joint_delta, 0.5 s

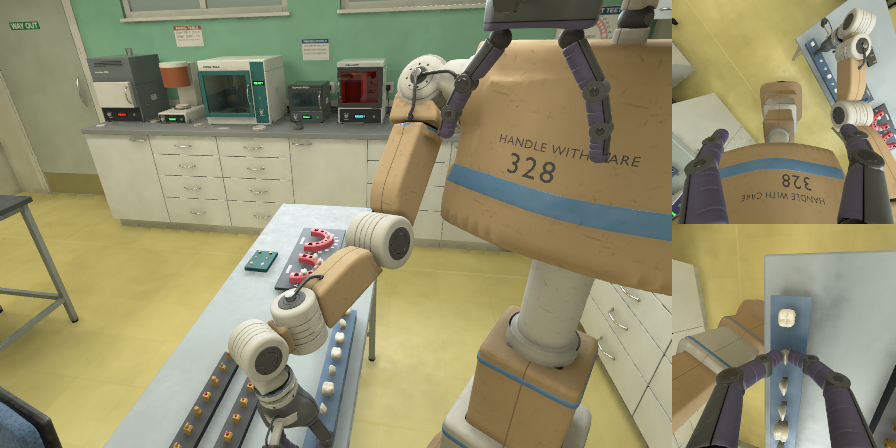R joints 35 -7 11 49 7 -91 48, 444 -217 59, -13 22 -97, 50 -83 -26, 5, tips 0 -10 146, 0 12 147. L joints 164 -18 -125 75 -21 81 -54, 281 -43 576, 0 0 -100, 0 -100 0, 126, tips 0 75 146, 0 -74 147. Torso joints 697. Base. Camera 684 73 679, -66 -59 -46, -66 75 -3

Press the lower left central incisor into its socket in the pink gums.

R491498492540505469501495t500528483i500461474 L500500500500500500500500
